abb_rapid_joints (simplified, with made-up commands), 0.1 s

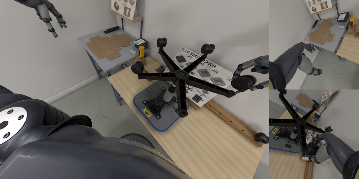R joints 88 76 -65 112 103 -74 -6, 473 -297 456, 0 1 -100, 72 69 0, 46, tips 15 14 124, 25 75 126, 7 75 126, -10 43 56, -22 42 51. L joints 89 90 -52 104 77 -96 34, 429 528 532, 0 0 -100, -91 -42 0, 78, tips 15 0 124, 24 -93 126, 6 -93 125, -10 -40 66, -21 -39 59. Torso joints 730. Base. Head 21 57. Camera 116 25 729, 51 20 -84, 36 -93 0
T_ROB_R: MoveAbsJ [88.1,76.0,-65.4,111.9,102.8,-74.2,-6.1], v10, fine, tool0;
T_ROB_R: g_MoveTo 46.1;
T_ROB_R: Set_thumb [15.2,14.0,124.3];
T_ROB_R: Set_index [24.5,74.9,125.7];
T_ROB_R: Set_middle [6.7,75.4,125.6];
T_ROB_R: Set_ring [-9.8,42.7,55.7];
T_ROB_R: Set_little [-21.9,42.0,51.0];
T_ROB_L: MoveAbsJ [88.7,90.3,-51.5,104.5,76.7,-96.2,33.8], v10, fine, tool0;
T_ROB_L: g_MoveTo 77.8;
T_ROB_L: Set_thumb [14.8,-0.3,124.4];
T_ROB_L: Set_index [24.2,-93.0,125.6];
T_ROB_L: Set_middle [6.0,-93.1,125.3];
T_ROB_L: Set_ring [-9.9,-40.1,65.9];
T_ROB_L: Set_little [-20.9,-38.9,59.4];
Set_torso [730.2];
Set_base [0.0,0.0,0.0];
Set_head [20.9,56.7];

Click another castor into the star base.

T_ROB_R: MoveAbsJ [87.4,75.7,-65.5,111.4,102.7,-73.0,-6.4], v40, fine, tool0;
T_ROB_R: g_MoveTo 31.3;
T_ROB_R: Set_thumb [21.0,61.7,106.4];
T_ROB_R: Set_index [21.6,49.1,118.5];
T_ROB_R: Set_middle [5.3,50.3,115.6];
T_ROB_R: Set_ring [-10.3,42.2,56.1];
T_ROB_R: Set_little [-21.3,41.3,51.3];
T_ROB_L: g_MoveTo 78.0;
T_ROB_L: Set_thumb [14.9,0.6,124.3];
T_ROB_L: Set_middle [6.0,-93.3,125.4];
T_ROB_L: Set_ring [-9.9,-40.0,65.8];
T_ROB_L: Set_little [-20.6,-39.0,59.5];
Set_head [20.7,56.7];
